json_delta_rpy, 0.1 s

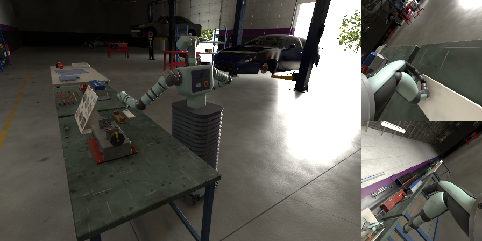R 402 -276 149, 21 98 -5, 98 -20 9, 81, tips 13 -10 103, 18 89 104, 3 90 105. L 550 357 5, 0 0 -100, -82 58 0, 1, tips 15 -28 90, 16 -47 91, 6 -37 54. Base. Camera -1099 1230 666, 66 -64 -38, -69 -72 2

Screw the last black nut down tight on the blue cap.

{"left": {"grip": 0.00}}
